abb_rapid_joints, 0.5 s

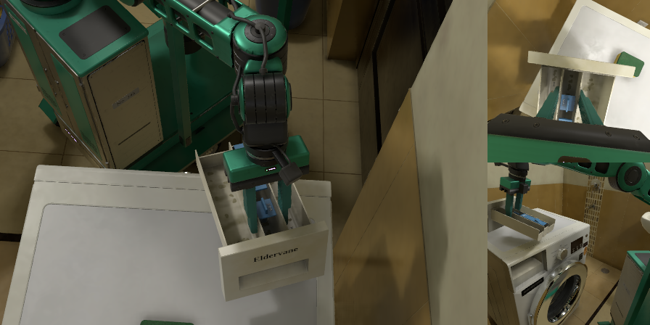R joints -90 59 1 26 40 76 -14, 343 807 973, 12 27 -96, 90 -44 -1, 44. Camera 699 1074 1986, -35 -33 -88, -74 67 4
MoveAbsJ [-90.3,59.2,1.2,26.3,40.0,75.6,-13.6], vmax, fine, tool0;
g_MoveTo 43.8;

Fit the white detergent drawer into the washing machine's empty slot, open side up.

MoveAbsJ [-83.6,48.4,19.7,48.0,41.1,61.3,-30.2], vmax, fine, tool0;
g_MoveTo 33.8;
